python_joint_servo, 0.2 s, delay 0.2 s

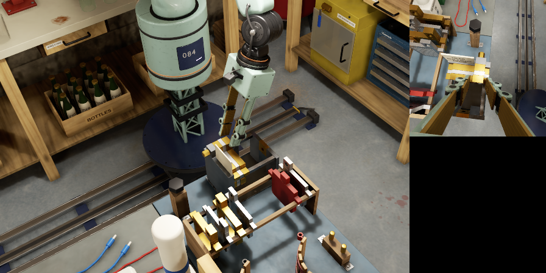R joints 7 36 111 -36 35 114, 741 -200 193, 1 -34 -94, -100 1 -2, 44. Torso joints 153. Base. Camera 1597 -715 1227, -62 31 -72, 52 85 -8
arm.servo_j([0.118, 0.629, 1.937, -0.631, 0.617, 1.992])
arm.gripper.move(0.044)
torso.move(0.153)
base.move(0.000, 0.000, 0.000)

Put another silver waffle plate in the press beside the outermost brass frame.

arm.servo_j([0.150, 0.642, 1.730, -0.505, 0.775, 1.796])
